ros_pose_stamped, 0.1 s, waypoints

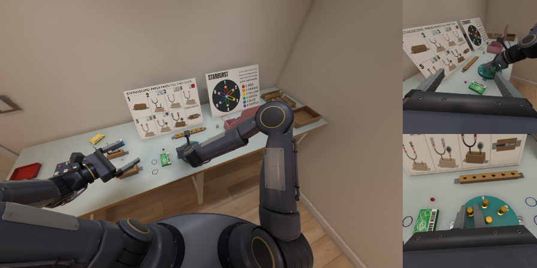R 502 89 56, 70 28 -66, 37 -93 0, 14. L 367 301 204, 77 -59 -24, -63 -77 -12, 110. Base. Camera 51 1 673, 66 -1 -75, -1 -100 0
right_pose: {position: {x: 0.5023, y: 0.0886, z: 0.0560}, orientation: {x: -0.895, y: -0.171, z: -0.405, w: 0.079}}
right_gripper: {position: 0.0140}
left_pose: {position: {x: 0.3673, y: 0.3006, z: 0.2035}, orientation: {x: 0.727, y: -0.299, z: 0.597, w: 0.161}}
left_gripper: {position: 0.1100}
base: {forward: 0.0000, left: 0.0000, turn_left: 0.000}

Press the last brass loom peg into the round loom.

right_pose: {position: {x: 0.5023, y: 0.0887, z: 0.0524}, orientation: {x: -0.894, y: -0.171, z: -0.406, w: 0.079}}
right_gripper: {position: 0.0000}
left_pose: {position: {x: 0.3679, y: 0.3002, z: 0.2034}, orientation: {x: 0.727, y: -0.299, z: 0.597, w: 0.160}}
base: {forward: 0.0006, left: 0.0000, turn_left: 0.000}
